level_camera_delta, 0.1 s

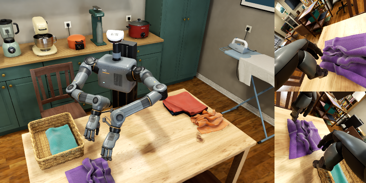R -234 997 1065, -2 100 -2, -34 -3 -94, 43, tips 17 17 123, 26 77 125, 6 76 125, -15 77 121. L -135 1000 926, -1 100 -4, 34 4 94, 44, tips 17 -17 124, 26 -77 124, 6 -77 125, -15 -77 121. Base. Camera 1915, 2 53 85, 100 -3 0

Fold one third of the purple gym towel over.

R520522481498498500499t500500500i500500500m500500500r500501500 L513522475499498500501t500500500i500500500m500500500r500500500 B500500500
